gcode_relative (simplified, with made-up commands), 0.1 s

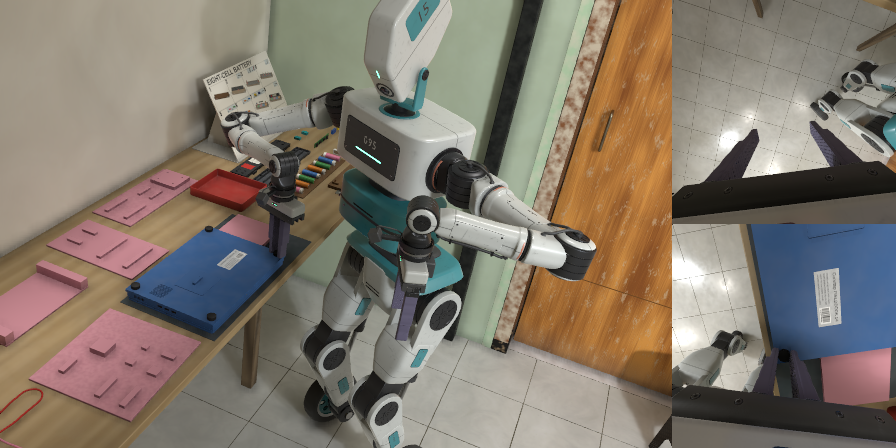R 295 -140 48, -1 0 -100, 21 -98 0, 21. L 304 355 175, 0 -1 -100, -57 -82 1, 94. Base. Camera 1185 1168 1094, -55 -66 -51, -81 58 12

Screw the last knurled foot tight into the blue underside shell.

T1 G91 G1 X0.0 Y0.0 Z0.0 A0.0 B0.0 C-11.6 S10.0
